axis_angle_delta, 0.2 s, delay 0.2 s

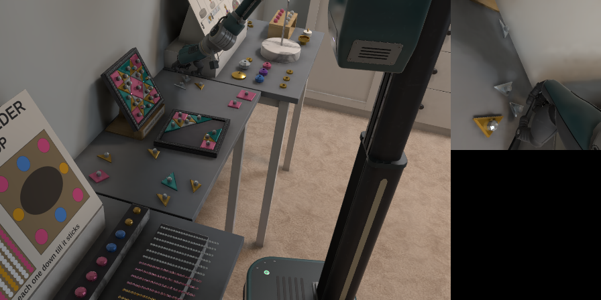R 477 -501 821, 7 -40 -92, 100 4 5, 14, tips 17 27 106, 18 67 108, 6 44 74, -10 40 66, -21 39 59. Base. Camera 333 1042 1640, -1 -80 -60, -100 -5 8

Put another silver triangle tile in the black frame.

position: 0.2 0.1 -0.9; rotation: -0.97 0.12 0.19 0.1; gripper: 0.7; thumb: 0.0 0.5 0.0; index: 0.0 -0.5 0.0; middle: 0.0 0.0 0.0; ring: 0.0 0.0 0.0; little: 0.0 0.0 0.0
base: 0.0 0.0 0.0
